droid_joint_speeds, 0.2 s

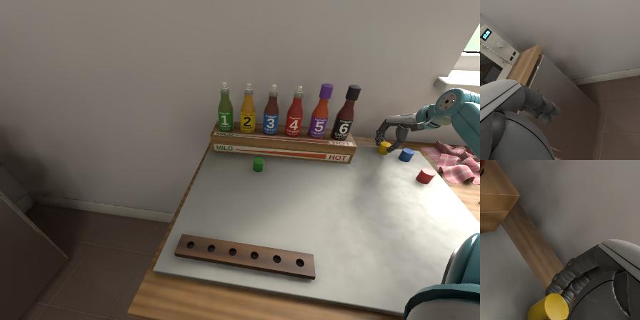R joints -10 71 48 59 78 -61 -21, 385 -780 45, 5 -2 -100, 90 -43 5, 24, tips 15 26 124, 24 65 126, 6 66 125. L joints 121 84 -53 118 96 -106 34, 402 398 323, 0 0 -100, -100 0 0, 96, tips 15 12 123, 21 -106 124, 4 -106 125. Torso joints 183. Base. Head -36 39. Camera 194 -50 446, 63 -45 -63, -58 -81 0

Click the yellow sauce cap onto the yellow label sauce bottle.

[0.00, 0.00, 0.00, 0.00, 0.00, 0.00, 0.00, 0.90, 0.000, 0.000, 0.000, 0.000, 0.000, 0.000, 0.000, 0.000, 0.000, 0.00, 0.00, 0.00, 0.00, 0.00, 0.00, 0.00, 0.00, 0.000, 0.000, 0.000, 0.000, 0.000, 0.000, 0.000, 0.000, 0.000, 0.000, 0.000, 0.000, 0.00, 0.00, 0.00]
